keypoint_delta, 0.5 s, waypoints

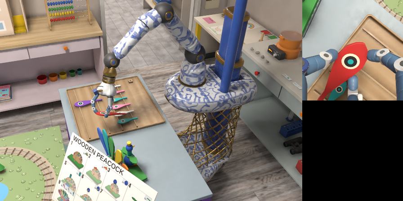R -208 1011 1186, -18 92 -36, -51 23 83, 49, tips 0 -34 147, 28 17 147, -27 16 146. Base. Camera 1140, 1 62 78, 100 -2 0

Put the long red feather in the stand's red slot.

R629484396463449455456444410t500508498i496494498m502495499 B500500500
